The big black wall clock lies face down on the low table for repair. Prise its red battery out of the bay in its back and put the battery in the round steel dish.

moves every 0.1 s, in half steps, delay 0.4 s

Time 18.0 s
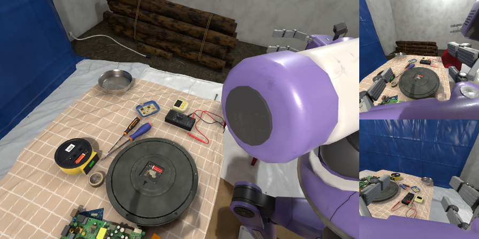C549 R582574389400507504505510599128e678585312 L492584259506507600598483495128e549618154

hold
E500493
E500475
E500449
E500419
E507399
E557425
E609458
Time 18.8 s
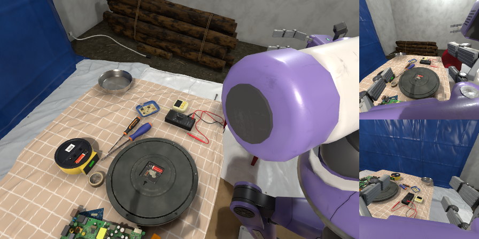C549 R582574389400507504504510599128e678585312 L492584259506507600598483495128e549618154

E648486
E662496
E626534
E574577
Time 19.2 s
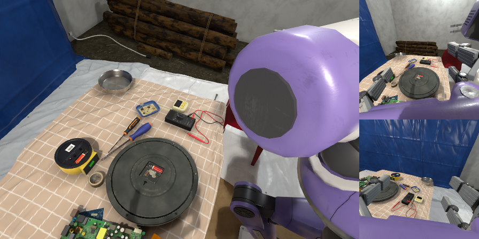C549 R582574389400507504504510599128e678585312 L492584259506507600598483495128e549618154

E531604
E510602
E503581
E501552
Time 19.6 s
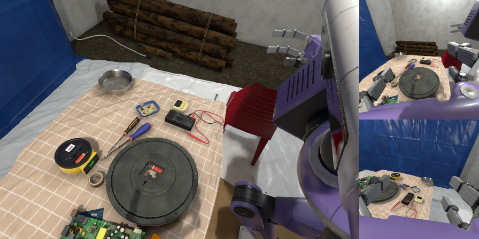C549 R582573389400507504504510599128e678585312 L492584259506507600598483495128e549618154

hold
hold
hold
hold
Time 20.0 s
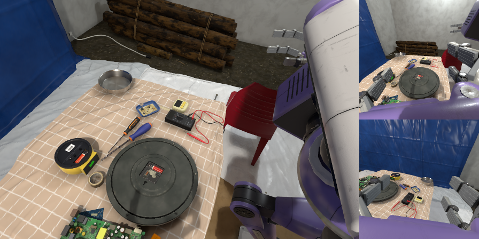C549 R582574389400507504504510599128e678585312 L492584259506507600598483495128e549618154

hold
hold
R480500509501496496460 L496504520492502502500
R457498518503494491460 L490510543485506507500
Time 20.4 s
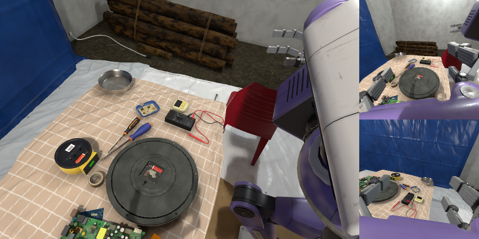C549 R582574389400507504504510599128e678585312 L492584259506507600598483495128e549618154

R432500530505490488460 L486516569476508510500
R417498535506488486500 L483520585470510512500
R408498540507486481460 L483520593466512513500
R410498539507488481460 L482520590466510513500
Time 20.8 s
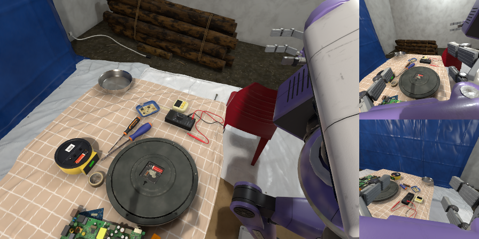C549 R577573391401510501502508600128e679583318 L491585264508513599599485494128e543615152

R430500530506492486460 L486516569474506510500
R450500522503494491460 L490512549482504508500
R462498518504496492463e481468554 L491510538485504507500
R462502518504496492500e480466550 L489510537485504507500e443462539
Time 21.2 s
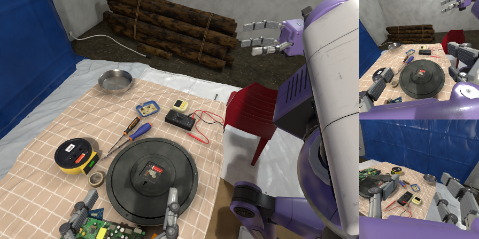C549 R558573399403523491492504600076e678571346 L488589283515536592599492488128e512589153

R458504520504494492500e474466556 L488510542483504505500e435508552
R448504523503492491500 L488512550481506506500e424542572
R443508524505492488500 L489516558480506509500e420544586
R439512526505490488500 L489518564478506509500
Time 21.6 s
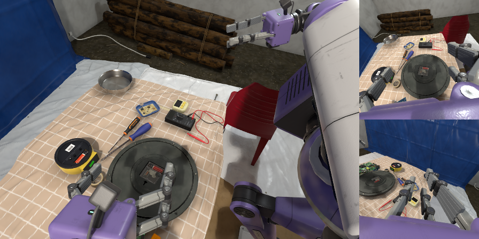C549 R548573403406530487487502599022e673563360 L485592293516549586599495485128e498574160

R429516533506488486500 L484522576472508511500
R422524537507486481500 L482526583468510512500
R427528534507488481500 L485526578472510511500e435456613
R438526528508490485500 L487524567476508510500e451412591
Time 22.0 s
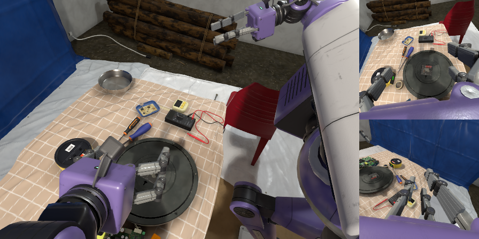C549 R538574408409538483482501598022e667557372 L483595304516560578598498481128e485581172

R442528529506490486500 L485524566476508512500e460418594
R433540534507488483500 L482532577473508513500e466454620
R423548537509484481500 L479538586468510512500e475476646
R422552537508484479500 L481540592466510513500e487482653
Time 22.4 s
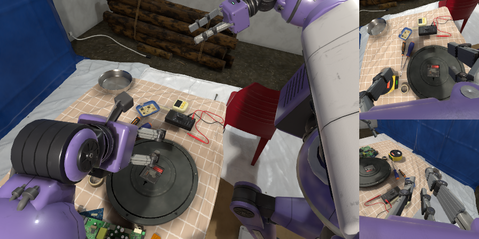C549 R520580416418551475470499595022e646548393 L479601322516579560596501473128e466574204

R427548535509486481500 L481542592466510513500
R444538528508490485500 L481544592467512515500
R464524518505494490500 L481544592467512515500
R484510509503498495500 L481544594469510514500
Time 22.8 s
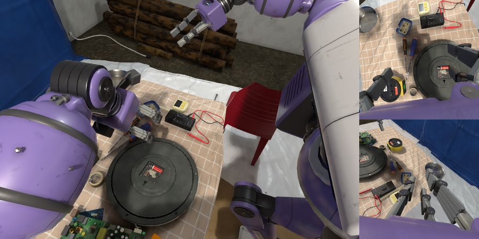C549 R504590423430564469459500591022e623544406 L475609341512591539594502465128e460567234

L483542585471510513500
L487534567476508512500
L491522545486504509500
L496510520
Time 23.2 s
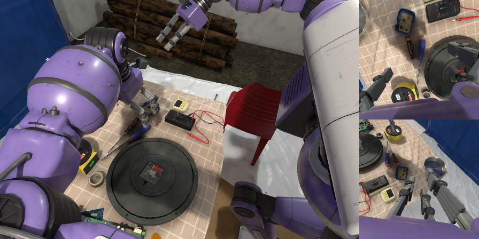C549 R495596428437571467453500588022e610544410 L471618358507599516590501457128e464564260

R499500498
L500502500
hold
R500500500
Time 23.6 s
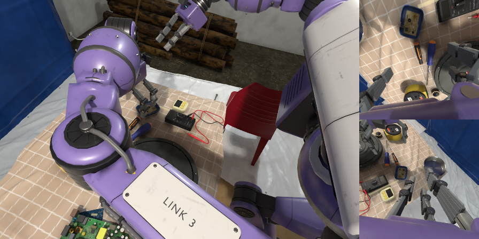C549 R495596428437571467454500589022e609544410 L469624371500600499588499453128e477563287

L500500500
hold
L500500500
hold
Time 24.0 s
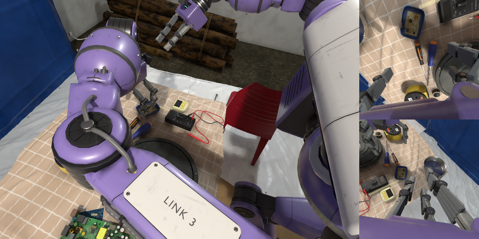C549 R495596428437571467454500589022e609544410 L469624371500600500588500453128e477563287

hold
L500508500500500500460
L499516498500500500460
L497522497500500500460e497504499
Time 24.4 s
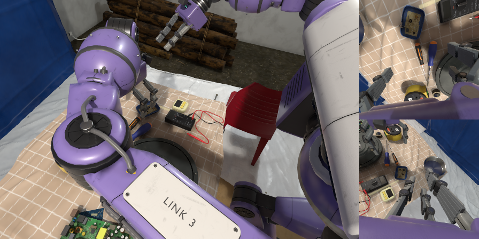C549 R495596428437571467454500589022e609544410 L469624371500600500588500453128e477564287

L497526497
L497532497500498500500
L497534497500498500460
L499534496500498500460
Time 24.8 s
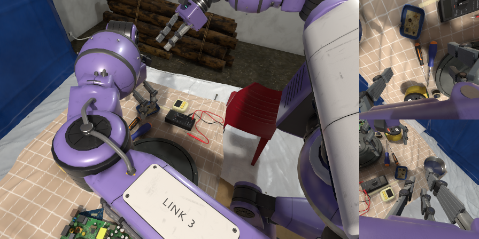C549 R495596428437571467454500589022e609544410 L468626371500600500588500453128e477565287

L499532496500500500460
L499532498500500500460
L499530498500500500460
L500526500500500500460
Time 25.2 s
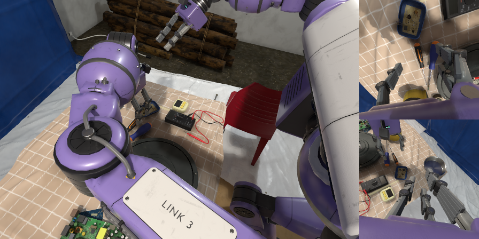C549 R495596428437571467454500589022e609545410 L468634370500600500589500454088e477568286

L500524500500500500466
L500526500
L500526500
L500522500
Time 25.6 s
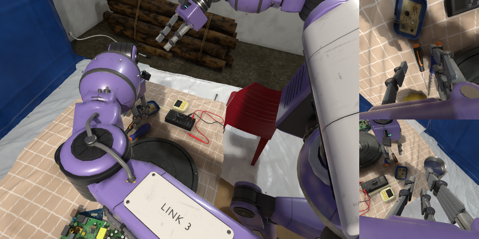C549 R496596428437571467454500589022e609545410 L468640370500600500589500454052e477571286

L500522500
L500520500
L500516500
L498514501
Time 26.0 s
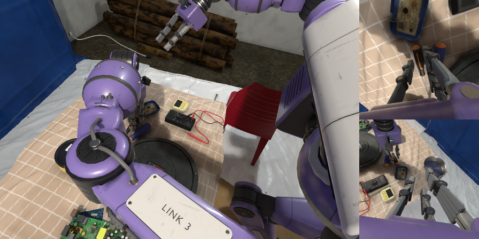C549 R495596428437571467454500589022e609545410 L468646370500600500589500454028e478575286

L498518501e501500504
Le500502500
hold
hold
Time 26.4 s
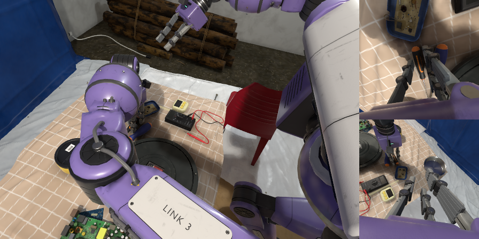C549 R496596427437571467454500589022e609545410 L468648370500600500589500454028e478577287

hold
L500514500
L500510500500500500490
L500508500500500500490
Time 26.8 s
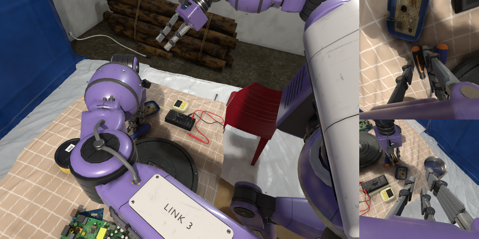C549 R496596427437571467454500589022e609545410 L468648370500600500589500454028e478576287

L500508500500500500490
L500508500500500500490
L500506500500500500494
hold
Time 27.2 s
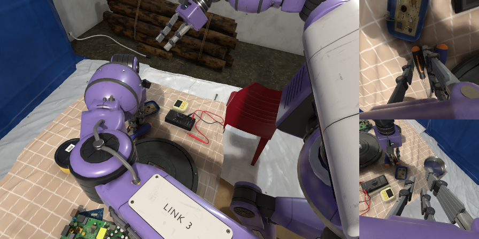C549 R496596428437571467454500589022e609545410 L468648370500600500589500454026e478576287

hold
hold
hold
hold
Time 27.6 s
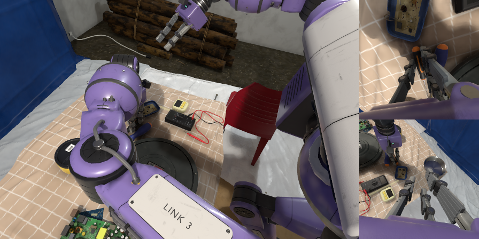C549 R496596428437571467454500589022e609545410 L468648370500600500589500454019e478576287

hold
hold
L500490500500502500500
L500470500500504500500
